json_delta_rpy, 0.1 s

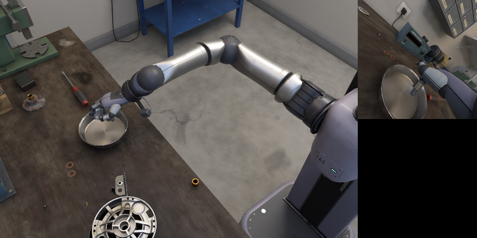R 550 -482 943, 23 -9 -97, 80 -55 24, 0, tips 46 77 57, 17 30 93, 3 90 105, -11 90 102. Camera 736 167 1723, -35 -52 -77, -81 58 -2

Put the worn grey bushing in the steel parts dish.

{"arm": {"position": {"x": 0.3, "y": 0.4, "z": -5.1}}}
